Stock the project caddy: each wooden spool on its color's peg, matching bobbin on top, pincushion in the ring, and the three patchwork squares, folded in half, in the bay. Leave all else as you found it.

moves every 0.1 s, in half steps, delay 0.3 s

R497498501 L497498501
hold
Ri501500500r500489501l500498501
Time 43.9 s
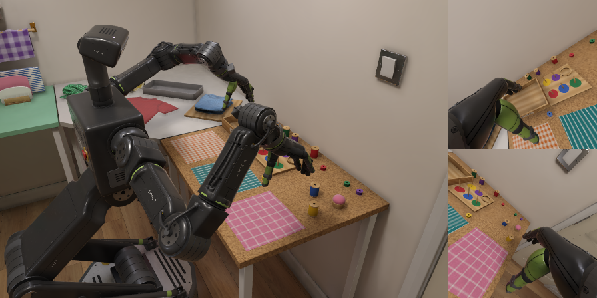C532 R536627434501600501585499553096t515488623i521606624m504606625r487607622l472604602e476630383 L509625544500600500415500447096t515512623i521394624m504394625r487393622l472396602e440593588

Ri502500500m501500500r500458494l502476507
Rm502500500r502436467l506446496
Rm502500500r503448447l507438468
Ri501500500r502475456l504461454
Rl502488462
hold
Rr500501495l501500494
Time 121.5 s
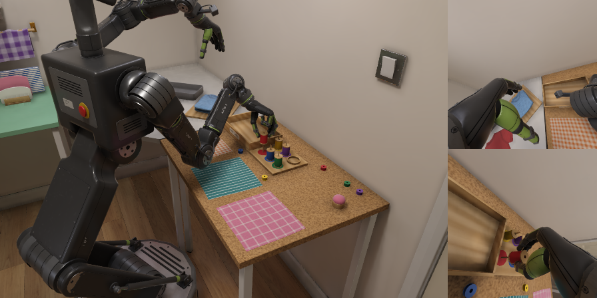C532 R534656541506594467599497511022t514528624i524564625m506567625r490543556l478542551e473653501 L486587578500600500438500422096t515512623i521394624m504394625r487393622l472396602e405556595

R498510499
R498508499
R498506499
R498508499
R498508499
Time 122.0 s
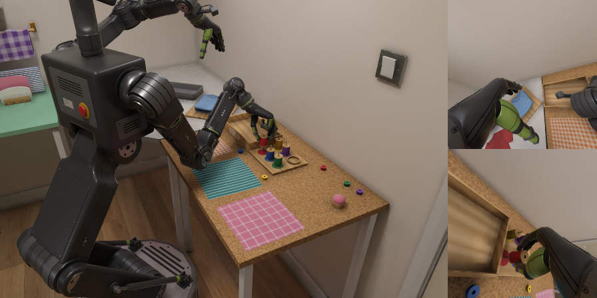C532 R535659541506594467599497511022t514528624i524564625m506567625r490543556l478542551e472654500 L486587578500600500438500422096t515512623i521394624m504394625r487393622l472396602e405556595

R496508498
R496508498
R498508499
R497508501
R497508501
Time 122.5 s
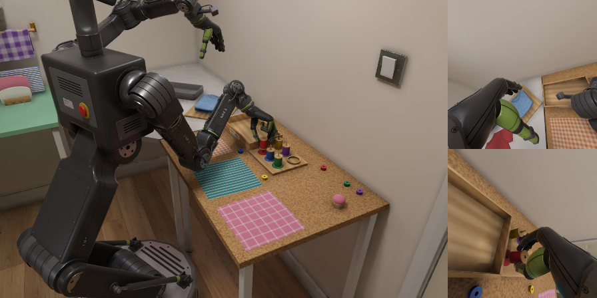C532 R534662541506594467599497511022t514528624i524564625m506567625r490543556l478542551e471655499 L486587578500600500438500422096t515512623i521394624m504394625r487393622l472396602e405556595

R498508499
R498508499
R498508499
R498508499
R498508499
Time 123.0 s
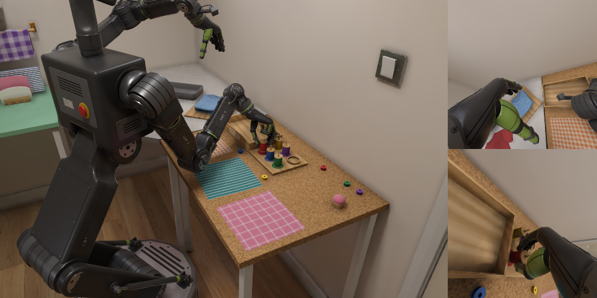C532 R534665541506594467599497511022t514528624i524564625m506567625r490543556l478542551e470655498 L486587578500600500438500422096t515512623i521394624m504394625r487393622l472396602e405556595

R498506499
hold
Rt501508498i500498499m500494498
Rt501509498i500497499m500493498
Rt501508498m500494498
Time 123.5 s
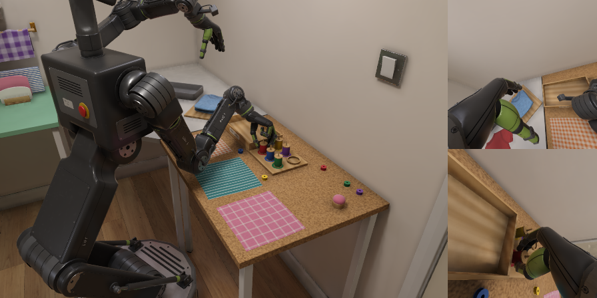C532 R535667541506594467599497511022t514528624i524564625m506567625r490543556l478542551e470656497 L485587578500600500438500422096t515512623i521394624m504394625r487393622l472396602e405556595

Rt500503499i500499500m500497499
Rt500499500i500501500m500501500
Rt500497500i500503500m500503500
Rt500495500i500505500m500505500
Rt500494500i500507500m500506500r500498503l500500502
Rt501495500m500503500r500499503l500499503
Ri500504500r500498506l501497504
Rl501498505
Rl500500503
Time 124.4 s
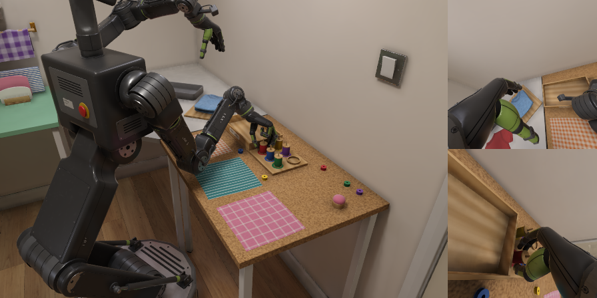C532 R535667541506594467599497511035t514522624i524571625m506574625r490542558l478541553e469656497 L486587578500600500438500422096t515512623i521394624m504394625r487393622l472396602e405556595

Rr500500502l500500503
Rr500500502
R498496499r500500502l501499502
R498488499r500500502
R498480499l500500501
R498468499r500499501
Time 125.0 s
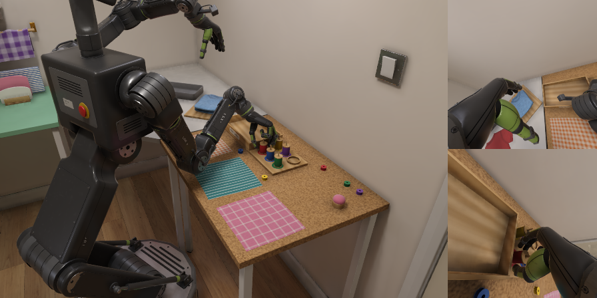C532 R535667541506594467599497511037t515521624i524573625m506573625r490541564l479539558e469656497 L486587578500600500438500422096t515512623i521394624m504394625r487393622l472396602e405556595

R498460499
R498454499
R498454499
R498462499
R498470499
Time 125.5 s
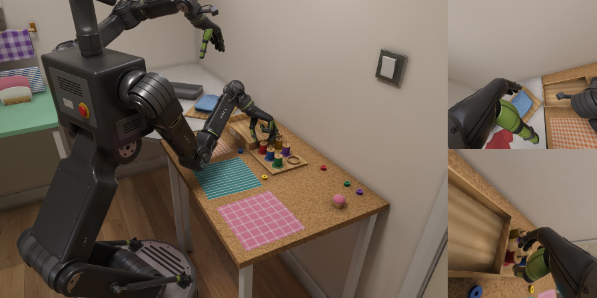C532 R535659541506594467599497511037t515521624i524573625m506573625r490540566l478539559e472654500 L486587578500600500438500422096t515512623i521394624m504394625r487393622l472396602e405556595

R498482499
R498492499
hold
hold
R510496491502500501500t500502500i500498500m500498500
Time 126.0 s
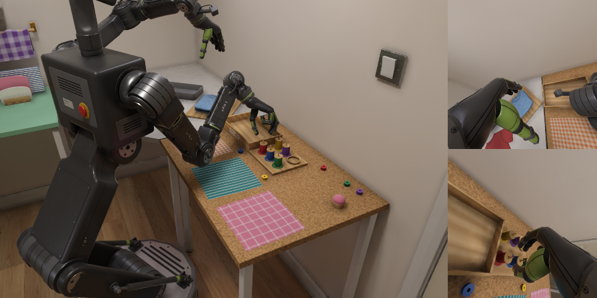C532 R535652541506594467599497511037t515521624i524573625m506573625r490540566l478539559e474652502 L486587578500600500438500422096t515512623i521394624m504394625r487393622l472396602e405556595

R527496484505502502500t500503500i499499500
R544494476510502502500t500502500i500498500m500498500
R556494468513500501500t500503500i500499500m500498500
R568492460514500502500t500499500i500501500m501500500
R575490455516502503500t500503500i500499500m500498500e545490478
R578492454516502503500t500499500m500501500
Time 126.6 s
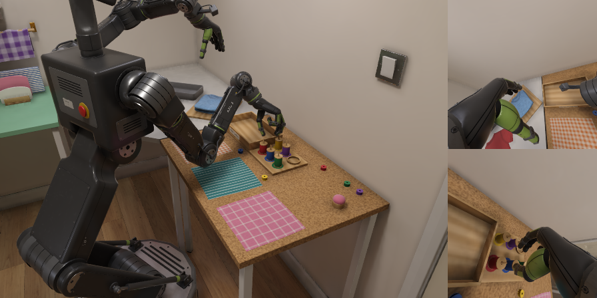C532 R544652536504596473600498510033t515523624i524571625m506571625r490540566l478539559e478651500 L486587578500600500438500422096t515512623i521394624m504394625r487393622l472396602e405556595

R579500454516502503500i500499500
R578510458515502500500m500501500e538488469
R574520461513502499500e534492463
R573530460512502499500
R572534462512502497500
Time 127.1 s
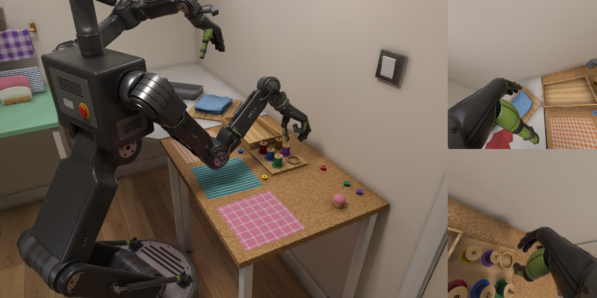C532 R565652525501599487600500508033t515523624i524570625m506571625r490540566l478539559e490648494 L486587578500600500438500422096t515512623i521394624m504394625r487393622l472396602e405556595

R563532467512500497500
R554528472510500498500
R540522478506500496500
R527514484505502498500
R513506490
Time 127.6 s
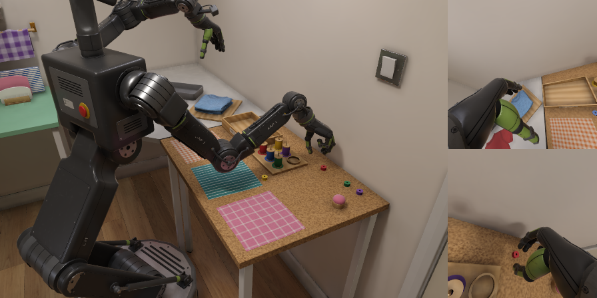C532 R584661516501600498600499507033t515523624i524570625m506571625r490540566l478539559e497646487 L486587578500600500438500422096t515512623i521394624m504394625r487393622l472396602e405556596

R503500499501500498500
hold
hold
hold
hold
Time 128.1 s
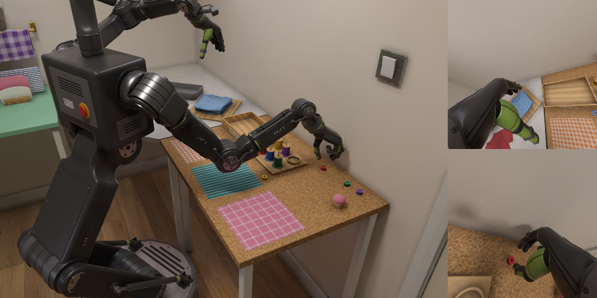C532 R589664514502600500600498507033t515523624i524570625m506571625r490540566l478539559e498645485 L486587578500600500438500422096t515512623i521394624m504394625r487393622l472396602e405556596

R497502501
R497508503
R497510503
R497508501
R498508499
R498508499
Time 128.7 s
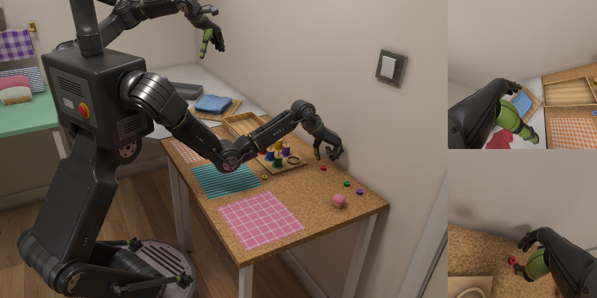C532 R589665514502600500600498506033t515523624i524570625m506571625r490540566l478539559e497646485 L486587578500600500438500422096t515512623i521394624m504394625r487393622l472396602e405556596

R496508498
R496508500
R497508501
R498508499
R498508499
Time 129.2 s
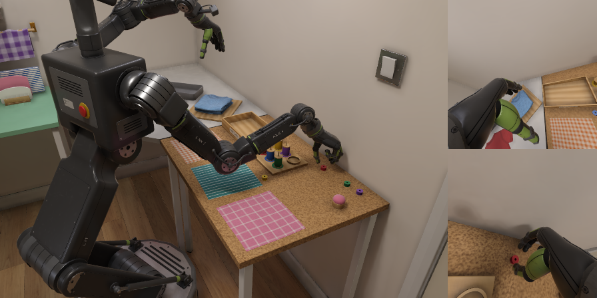C532 R589669514502600500600498507033t515523624i524570625m506571625r490540566l478539559e497646485 L486587578500600500438500422096t515512623i521394624m504394625r487393622l472396602e405556596

R498508499
R496508498
R496506498
R497506501
R497506501
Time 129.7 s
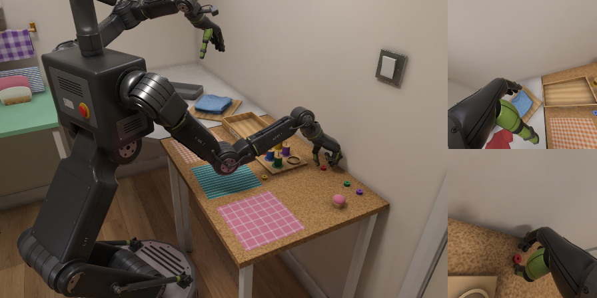C532 R589672514502600500600498507033t515523624i524570625m506571625r490540566l478539559e496647485 L486587578500600500438500422096t515512623i521394624m504394625r487393622l472396602e405556596

R498504499
R498502499
R498500499
R496500498
hold
